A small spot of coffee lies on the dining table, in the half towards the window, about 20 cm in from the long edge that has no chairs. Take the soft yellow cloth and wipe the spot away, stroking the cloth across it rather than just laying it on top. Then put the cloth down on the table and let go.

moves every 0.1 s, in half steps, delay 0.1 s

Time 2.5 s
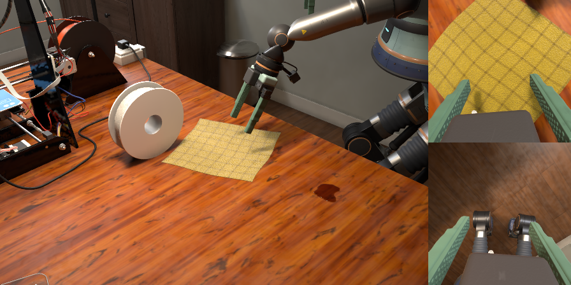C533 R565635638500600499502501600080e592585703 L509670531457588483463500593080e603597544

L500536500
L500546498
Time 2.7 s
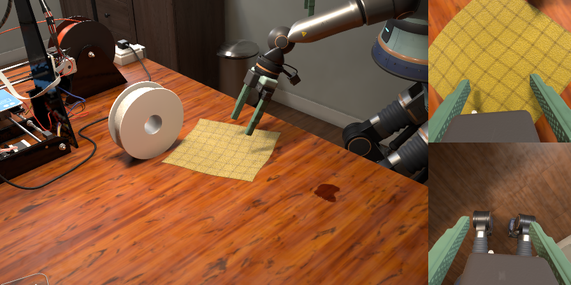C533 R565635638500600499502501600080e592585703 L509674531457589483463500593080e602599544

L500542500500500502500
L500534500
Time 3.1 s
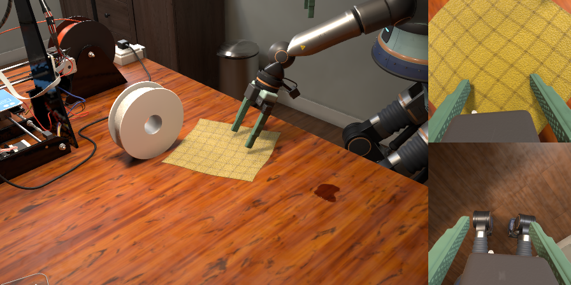C533 R565635638500600499502501600080e592585703 L509682531456588483463499593080e601602544

L500516500
L500510500
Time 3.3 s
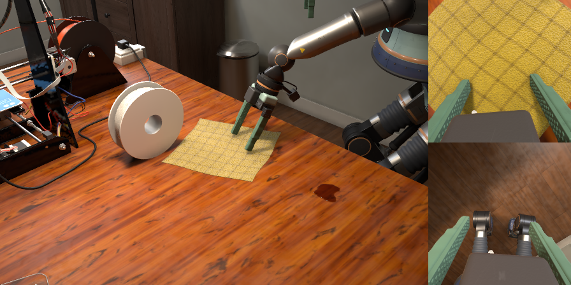C533 R565635638500600499502501600080e592585703 L509683531456588483463500593080e601603544

hold
hold
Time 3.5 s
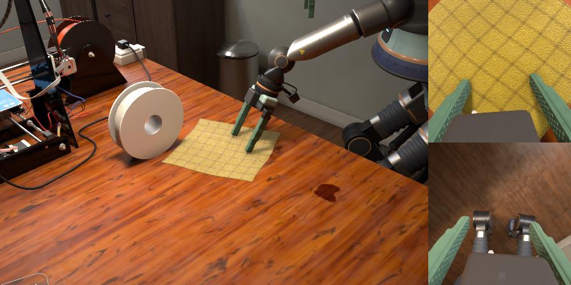C533 R565635638500600499502501600080e592585703 L509684531456588483463499593080e601603544

L500508500
L500510500e493496510
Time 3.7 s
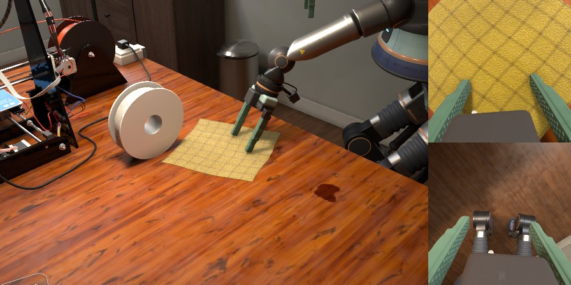C533 R566635638500600499502501600080e592585703 L509684531456588483463499593080e601603544

L502512500e494496508
Le496500504
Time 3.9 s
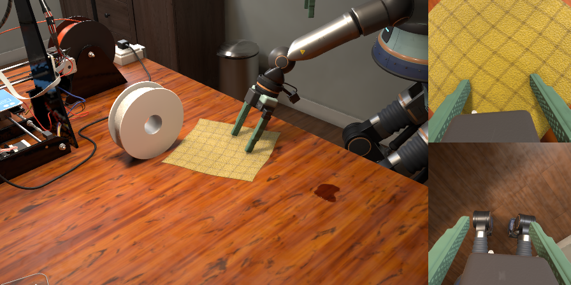C533 R566635638500600499502501600080e592585703 L509684531455588483463499593080e600602545

hold
hold
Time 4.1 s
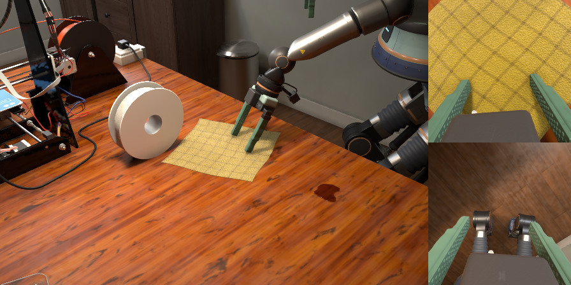C533 R566635638500600499502501600080e592585703 L509684531455588483463499593080e600602545

L502510500502500498490
L502508500502500498490
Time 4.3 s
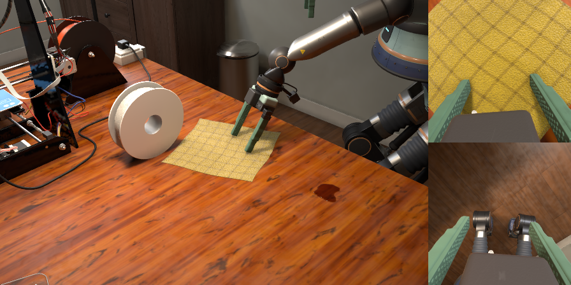C533 R566635638500600499502501600080e592585703 L509684531455588483463499593079e600602545

L502508500500500498490
L500508502500500498490
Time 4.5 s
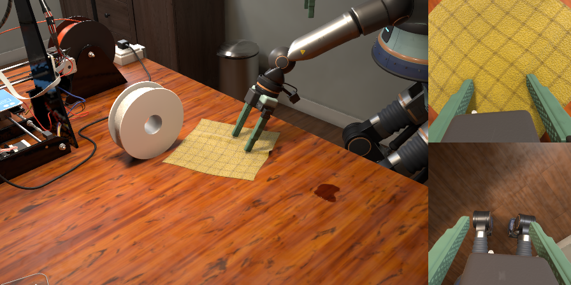C533 R566635638500600499502501600080e592585703 L509684531456588483463499593070e600602545

L502508500500500498490
L502508498500500498490
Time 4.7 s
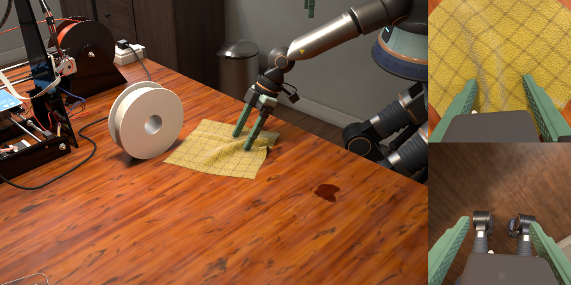C533 R566635638500600499502501600080e592585703 L509684531456588483463499593060e600602545

L502508498500500498490
L502508500500500498490
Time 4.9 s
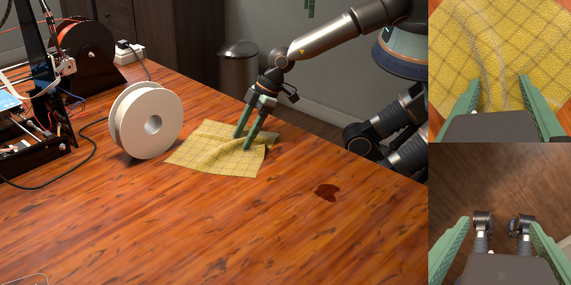C533 R566635638500600499502501600080e592585703 L509684531456588483463499593050e600602545

L502508500500500498490
L502508498500500498490
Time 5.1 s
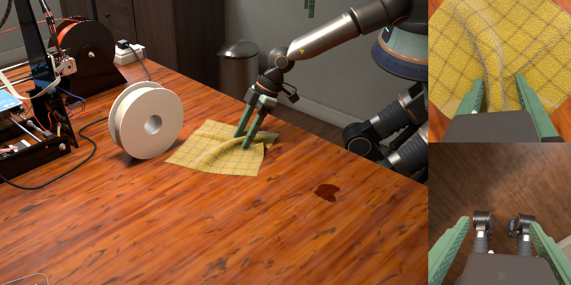C533 R566635638500600499502501600080e592585703 L509684531456588483463499593040e600602545

L504508498500500498490
L504508500500500500490
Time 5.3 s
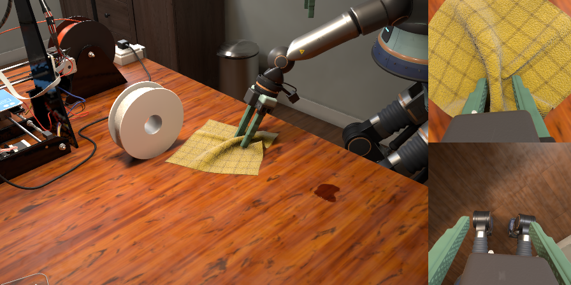C533 R565635638500600499502501600080e592585703 L509684531456588483463499593031e600602545

L502508500500500500490
L502508498500500498490
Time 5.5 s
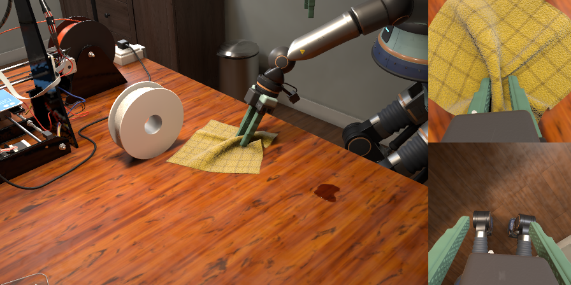C533 R566635638500600499502501600080e592585703 L509684531455588483463499593021e600602545

L502508498500500498490
L502508500502500498493
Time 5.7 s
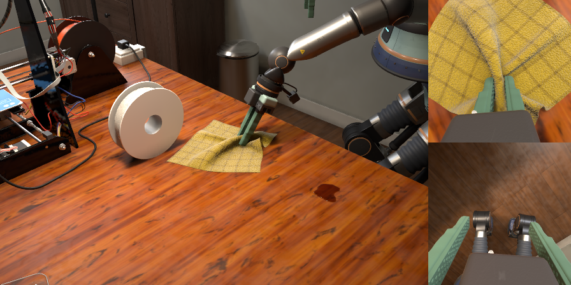C533 R566635638500600499502501600080e592585703 L509684531455588483463499593011e600602545

L502508500502500498495
hold
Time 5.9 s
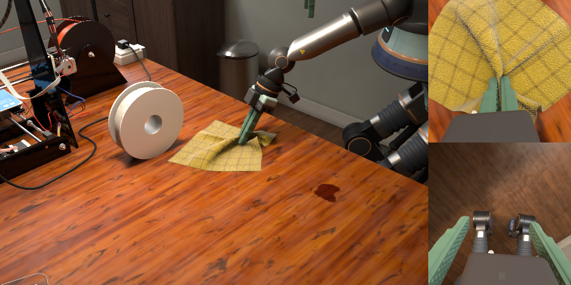C533 R566635638500600499502501600080e592585703 L509684531456588484463499593003e600602545

hold
hold
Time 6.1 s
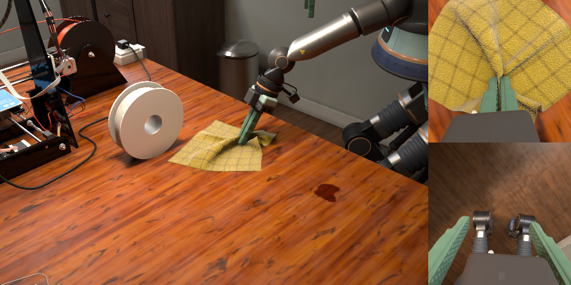C533 R566635638500600499502501600080e592585703 L509684531456588484463499593003e600602545

L504486496
L508460494
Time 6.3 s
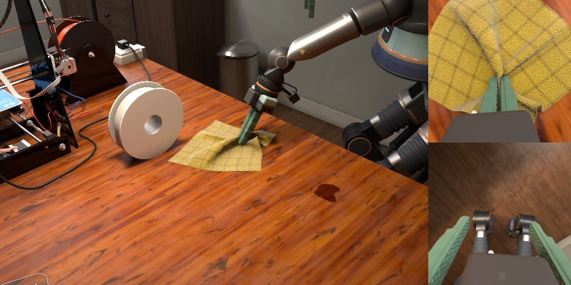C533 R565635638500600499502501600080e592585703 L509683530456588484463499593003e601602545

L509428489500498500495
L513408485
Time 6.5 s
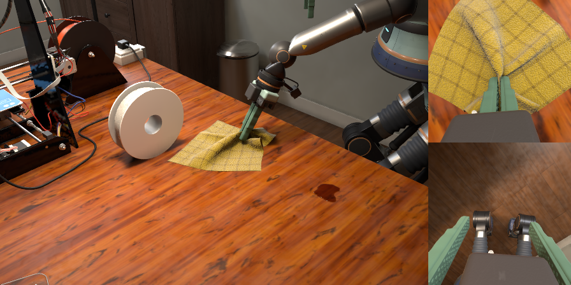C533 R565635638500600499502501600080e592585703 L510678530456588484463499593003e602600544

L521406475
L530408464498500500500
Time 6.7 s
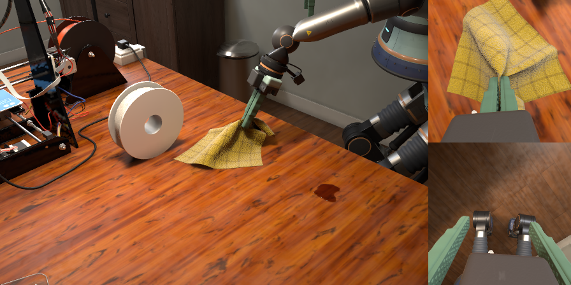C533 R565635638500600499502501600080e592585703 L512667528456588483463499593002e605596543

L542420454
L549434445
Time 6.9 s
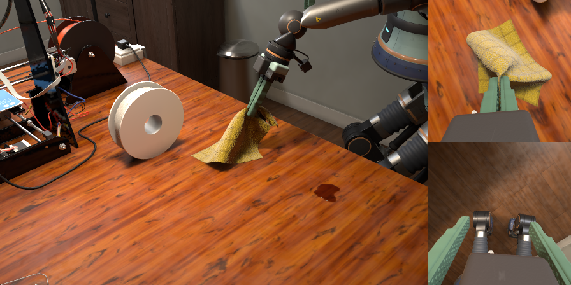C533 R565635638500600499502501600080e592585703 L517655522456588483463500593002e613590538

L559452435
L564470428e560496465
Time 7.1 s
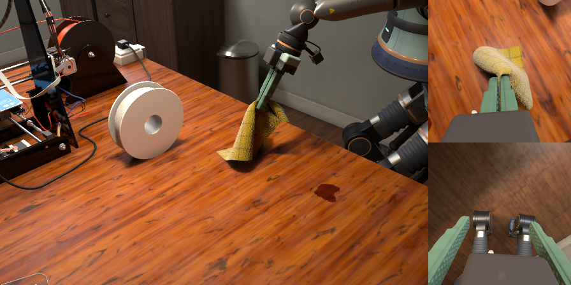C533 R565635638501600499502501600080e592585703 L523650515456588483463500593002e620590534

L564486428e558506467
L560498433
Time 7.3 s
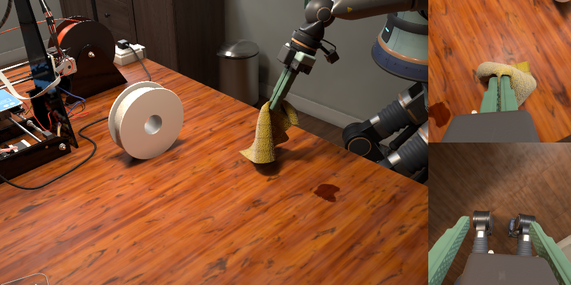C533 R565635638500600499502501600080e592585703 L530648507456588483463499593002e627590530

L549504447500498498500
L532504466
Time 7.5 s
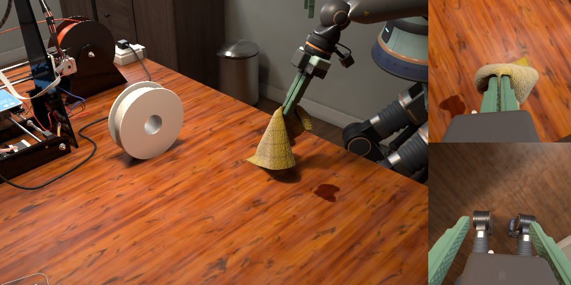C533 R565635638500600499502501600080e592585703 L536648501456588483463499593002e632592527

L515502483
L504502494
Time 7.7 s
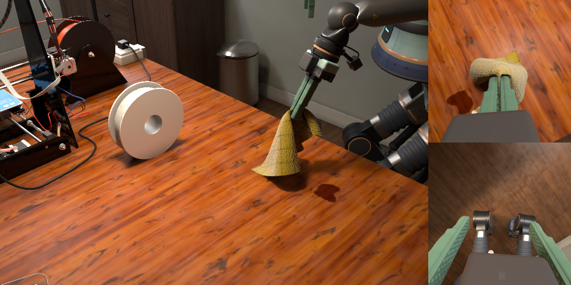C533 R565635638500600499502501600080e592585703 L538649499456588483462499593002e633593526

hold
hold
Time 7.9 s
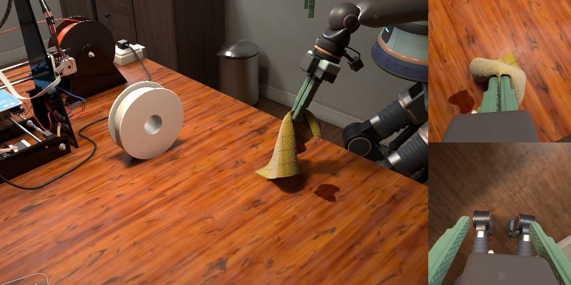C533 R565635638500600499502501600080e592585703 L538649499457588483462500593002e633593526

hold
hold
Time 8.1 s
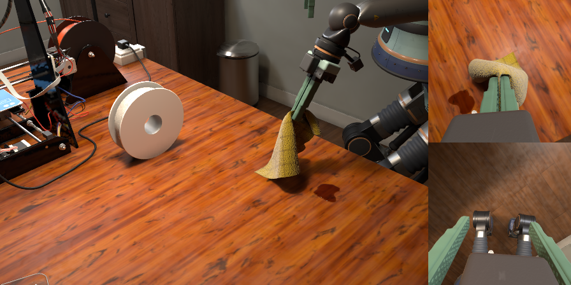C533 R565635638500600499502501600080e592585703 L538649499457588483462500593002e633593526

L504522498
L510550493
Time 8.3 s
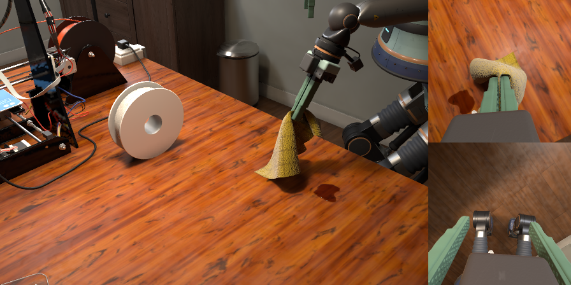C533 R565635638500600499502501600080e592585703 L538650499457588483462500593002e633594526

L513574487
L515586487
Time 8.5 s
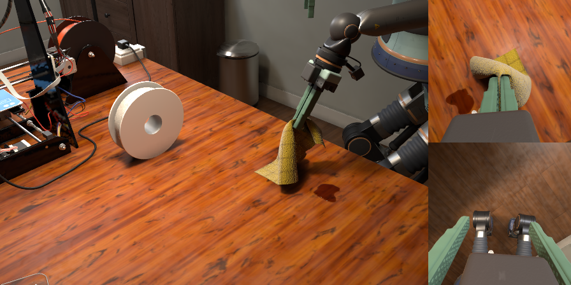C533 R565635638500600499502501600080e592585703 L540659497457588483462500593002e635597524

L515592487
L517592485
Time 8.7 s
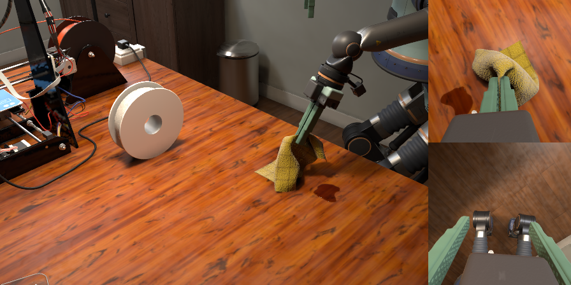C533 R565635638500600499502501600080e592585703 L541669496457588483462500593002e635601523

L525580479
L535562472
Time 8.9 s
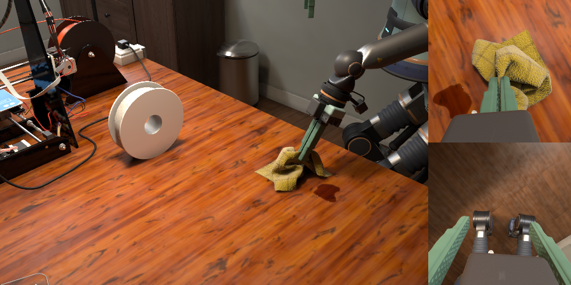C533 R565635638500600499502501600080e592585703 L544678494457588483462500593002e636605522

L548534459
L555510451498500500500
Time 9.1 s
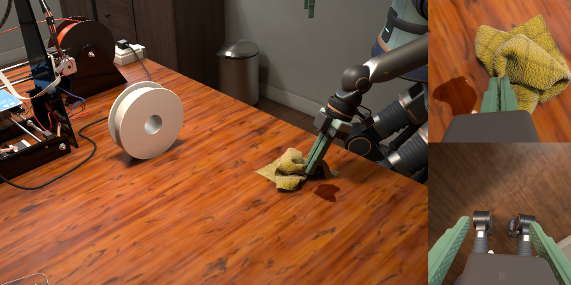C533 R565635638500600499502501600080e592585703 L549682489456588483462499593002e641610520

L554504455e561602483
L544504466e550624495
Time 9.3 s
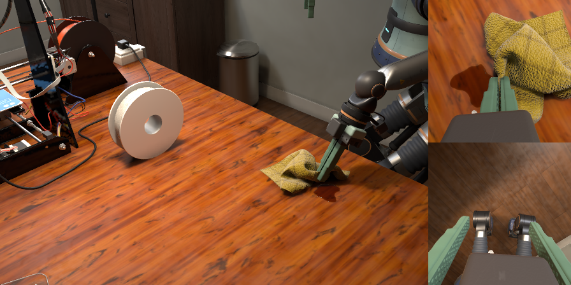C533 R565635638500600499502501600080e592585703 L555682484456588483463500593002e648620518

L540504468e528598504
L552502457e524564507
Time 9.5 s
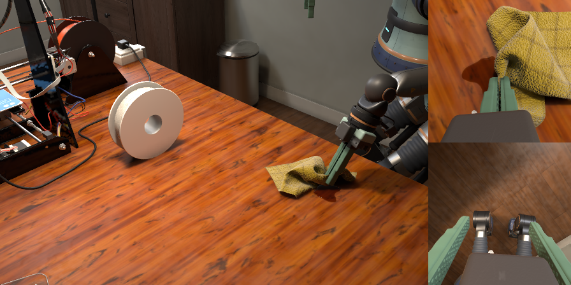C533 R565635638501600499502501600080e592585703 L559683481456588483463500593002e652632518

L559498449500498498500e525548509
L563500443e520532507
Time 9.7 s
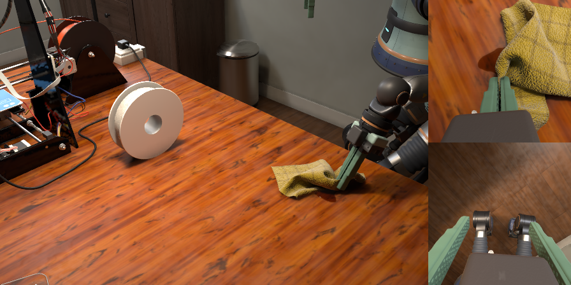C533 R565635638500600499502501600080e592585703 L565683476456588483463500593002e655638519

L549500443
L523500453
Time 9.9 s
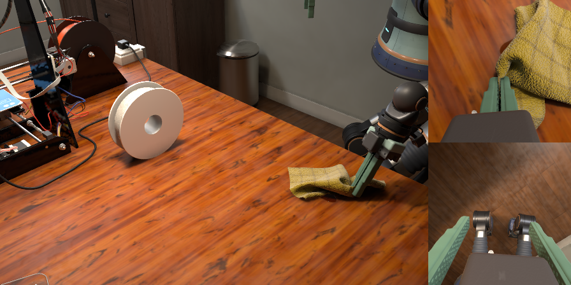C533 R565635638500600499502501600080e592585703 L571683470456588483463499593002e656639520

L486502469
L463498486
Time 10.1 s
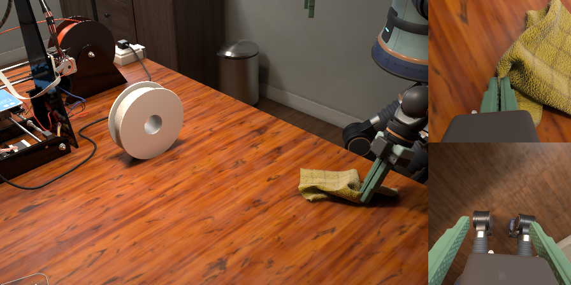C533 R565635638500600499502501600080e592585703 L570683466457588483463500593002e653636519

L456496508
L455500526e476486499
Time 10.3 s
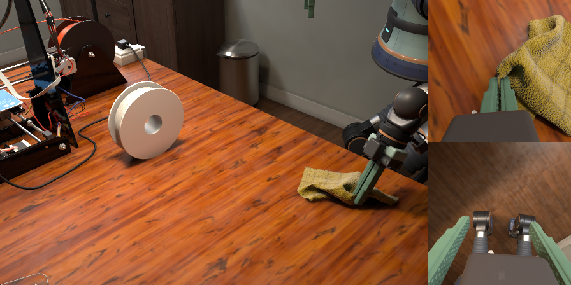C533 R565635638500600499502501600080e592585703 L565683467457588482462500593002e650630518

L450502539e474516505
L441502549
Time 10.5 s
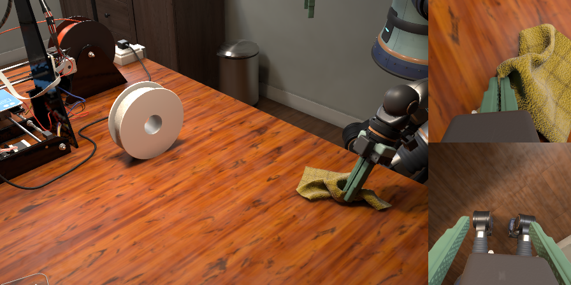C533 R565635638500600499502501600080e592585703 L560683470457588482462500593002e647632518

L435502556
L431502558
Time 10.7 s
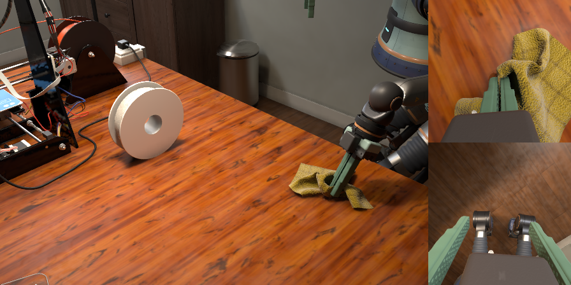C533 R565635638500600499502501600080e592585703 L553683476457589482462500593002e642636520

L433496558
L437488557
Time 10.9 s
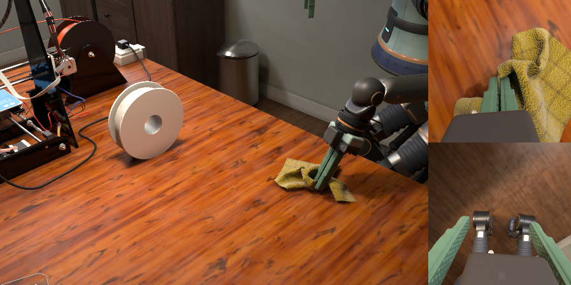C533 R565635638500600499502501600080e592585703 L546682483457589482462500593002e637639522

L447468555
L465438550
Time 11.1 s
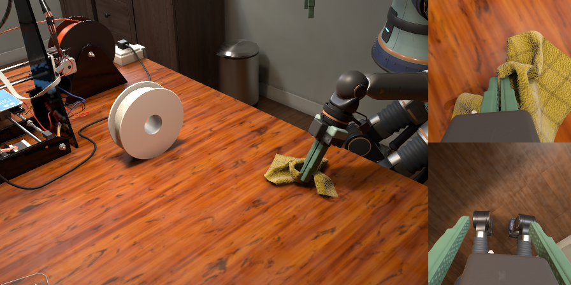C533 R565635638500600499502501600080e592585703 L540679489457588482462500593002e631641524

L477418547
L481414551
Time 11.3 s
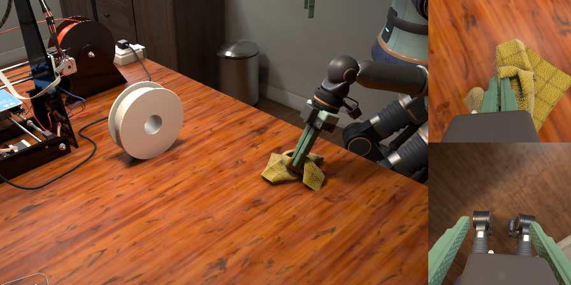C533 R565635638500600499502501600080e592585703 L537670494457588482462500593002e628639525

L477422559
L476434567
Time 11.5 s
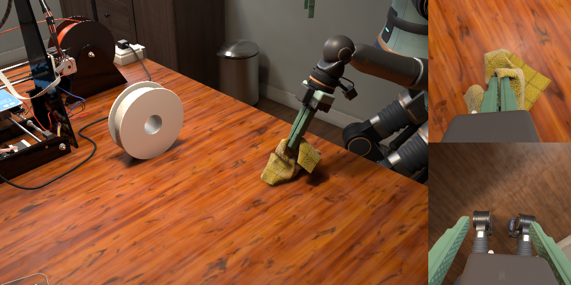C533 R565635638500600499502501600080e592585703 L535661501457588482462500593002e624638526

L478452567
L481472553
